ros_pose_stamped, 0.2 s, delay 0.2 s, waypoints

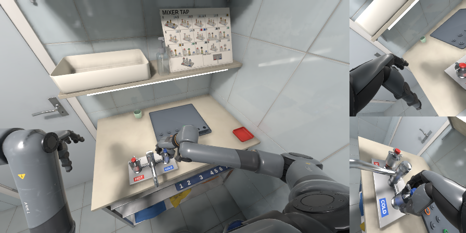R 482 -69 89, 2 2 -100, 66 75 3, 42, tips 16 16 123, 26 74 124, 6 75 124, -13 40 64. L 468 266 272, 0 0 -100, -100 0 0, 96, tips 17 13 122, 29 -106 123, 6 -107 125, -18 -107 121. Base. Camera 130 -22 681, 71 -19 -68, -26 -96 0
right_pose: {position: {x: 0.4821, y: -0.0687, z: 0.0893}, orientation: {x: 0.353, y: 0.935, z: 0.013, w: 0.004}}
right_gripper: {position: 0.0423}
right_thumb: {thumb_x: 0.0161, thumb_y: 0.0159, thumb_z: 0.1233}
right_index: {index_x: 0.0261, index_y: 0.0745, index_z: 0.1243}
right_middle: {middle_x: 0.0056, middle_y: 0.0751, middle_z: 0.1242}
right_ring: {ring_x: -0.0132, ring_y: 0.0403, ring_z: 0.0640}
left_pose: {position: {x: 0.4679, y: 0.2665, z: 0.2717}, orientation: {x: 0.707, y: -0.707, z: 0.000, w: 0.002}}
left_gripper: {position: 0.0960}
left_thumb: {thumb_x: 0.0169, thumb_y: 0.0127, thumb_z: 0.1220}
left_index: {index_x: 0.0291, index_y: -0.1060, index_z: 0.1235}
left_middle: {middle_x: 0.0056, middle_y: -0.1069, middle_z: 0.1246}
left_ring: {ring_x: -0.0180, ring_y: -0.1070, ring_z: 0.1210}
base: {forward: 0.0000, left: 0.0000, turn_left: 0.000}

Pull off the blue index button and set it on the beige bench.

right_pose: {position: {x: 0.4819, y: -0.0688, z: 0.0976}, orientation: {x: 0.357, y: 0.934, z: 0.011, w: 0.004}}
right_gripper: {position: 0.0278}
right_thumb: {thumb_x: 0.0215, thumb_y: 0.0606, thumb_z: 0.1073}
right_index: {index_x: 0.0241, index_y: 0.0507, index_z: 0.1184}
right_middle: {middle_x: 0.0056, middle_y: 0.0511, middle_z: 0.1162}
right_ring: {ring_x: -0.0132, ring_y: 0.0403, ring_z: 0.0590}
left_pose: {position: {x: 0.4678, y: 0.2665, z: 0.2717}, orientation: {x: 0.707, y: -0.707, z: 0.000, w: 0.000}}
base: {forward: 0.0002, left: 0.0000, turn_left: 0.001}
